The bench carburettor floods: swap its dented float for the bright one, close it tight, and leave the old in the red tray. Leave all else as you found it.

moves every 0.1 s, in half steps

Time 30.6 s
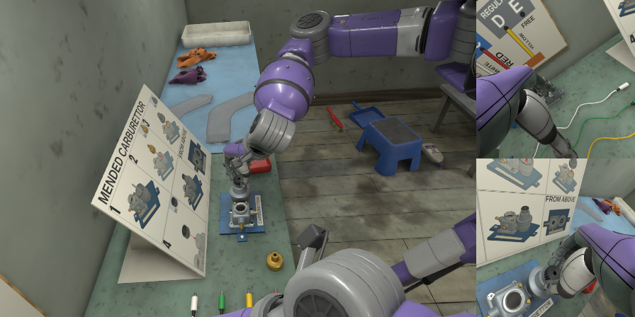C540 R494630383500600500444500583021t515528624i524564625m506565625r490540564e540563428 L491605278500600500600500503096t515512623i521394624m504394625r487393622e570555225

R498500500500490500500i499496499m500494498r500500497
R498500500500468500500r500500497
R500500502500442500500r500500497
R500500502500414500500e540478560
R500500500500398500500t500512497i500495499r500501497
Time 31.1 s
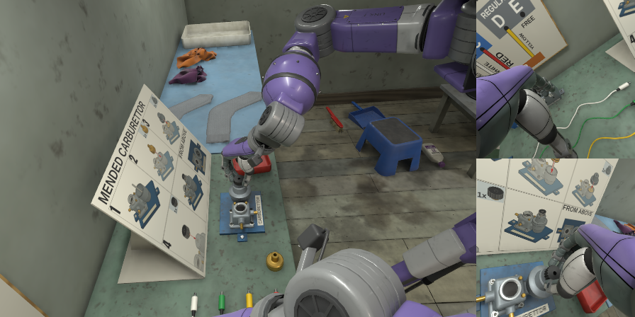C540 R494630383500600501417500556021t516528624i523564625m506564625r490540560e545561435 L491605278500600500600500503096t515512623i521394624m504394625r487393622e570555225

R500500500498390500500t500514496m500494498e560472572
R500500500498388500500t500516496i499494498m500493498r500501498
R500500500498390500500r500501498
R500502500498398500500t500515496r500501499e531466530
R500500500498420500500m500493497r500501499
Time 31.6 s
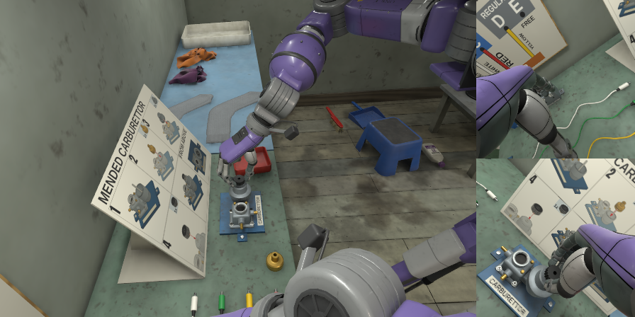C540 R494630383501600501407501464020t515529624i523564625m506564626r490542556e557554449 L491605278500600500600500503096t515512623i521394624m504394625r487393622e570555225

R500500500498438500500e496462497
R500500500498446500500
R500500502500448500500
R498500502500448500500e496510497
R498500500500446500500
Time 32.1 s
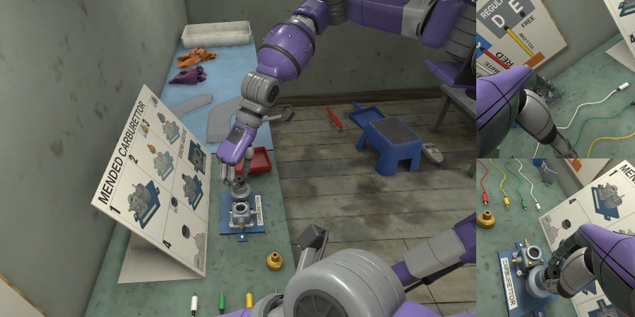C540 R494630384500600501436501423021t516529624i523564625m506564625r490542556e556548448 L491605278500600500600500503096t515512623i521394624m504394625r487393622e570555225

R500500500500444500500
R500500500500442500500
R500500500500426500500
R500500500500406500500e459534458
R500500500500392500500
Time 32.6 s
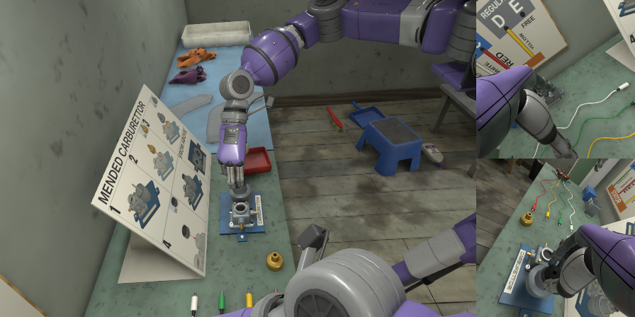C540 R494630384500600501491501400020t516529624i524565625m506564625r490542556e552557444 L491605278500600500600500503096t515512623i521394624m504394625r487393622e570555225

R500500498500386500500
R500500500500386498500e433516407
R502500500502388498500
R502500500502388498500
R502500500502386498500e453500396
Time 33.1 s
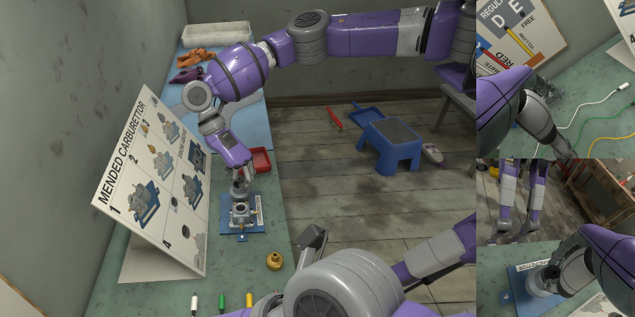C540 R494630383499600499578500438021t516529624i524565625m506564625r490542556e537561421 L491605278500600500600500503096t515512623i521394624m504394625r487393622e570555225

R502500500502384498500
R502500500504386501500t498514496r500501500
R502500500504400501500
R502500500504418501500e491484472
R502500500502446498500
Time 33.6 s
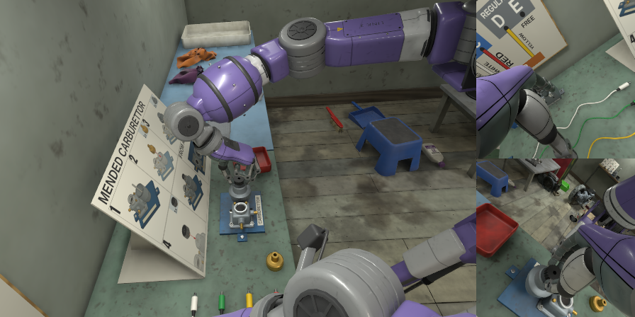C540 R494630383500600499597501523021t515529624i524565625m506564625r490543556e531559405 L491606278500600500600500503096t515512623i521394624m504394625r487393622e570555225

R502500500502476498500
hold
R502500502502498500500
hold
Rt499513496i500494498m499494498
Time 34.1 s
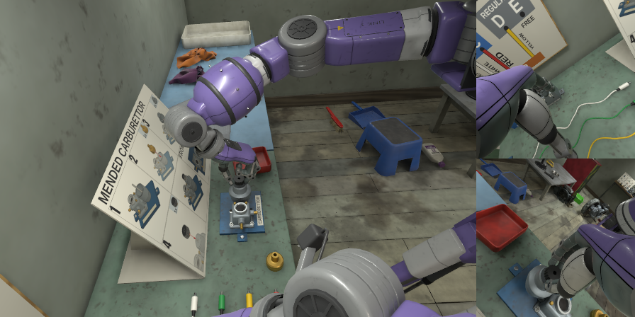C540 R494630383500600499594500534021t515529624i523564625m506564625r490543556e531559405 L491605278500600500600500503096t515512623i521394624m504394625r487393622e570555225

R502500500502502500500t500506498i500498499m500497499
R502500500502506500500t501500500i500501500m501500500
R500500500500522500500t500499500i499502500m501501500
R500500500500544500500t500499500i500502500m500502500
R500500502500570500500t500499500i500503500m500503500
